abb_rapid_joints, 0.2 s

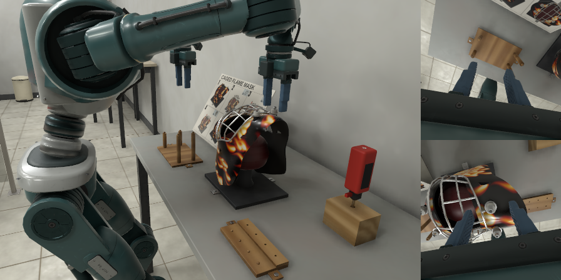R joints 107 30 -103 91 104 -85 52, 491 -126 287, 1 -1 -100, 11 -99 1, 60. L joints 115 75 -109 128 -82 90 -111, 345 300 271, 1 0 -100, 30 -95 0, 46. Torso joints 403. Base. Camera 66 -847 489, 30 89 -35, 95 -32 2
T_ROB_R: MoveAbsJ [106.9,30.5,-103.2,91.2,103.9,-85.5,52.2], vmax, fine, tool0;
T_ROB_R: g_MoveTo 60.2;
T_ROB_L: MoveAbsJ [115.0,75.0,-108.7,127.7,-82.0,90.2,-110.7], vmax, fine, tool0;
T_ROB_L: g_MoveTo 46.4;
Set_torso [402.7];
Set_base [0.0,0.0,0.0];

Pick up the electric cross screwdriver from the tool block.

T_ROB_R: MoveAbsJ [107.0,30.5,-103.1,91.2,104.0,-85.6,52.2], vmax, fine, tool0;
Set_base [0.1,0.0,0.0];
